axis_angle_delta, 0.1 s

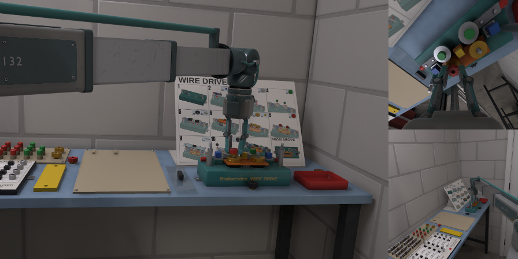R 586 -629 92, 0 0 -100, -58 -82 0, 23. Base. Camera -416 -306 331, 96 -20 -19, -19 -98 6

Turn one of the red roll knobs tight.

position: 0.0 0.0 0.0; rotation: 0.00 0.00 1.00 3.5; gripper: 3.4
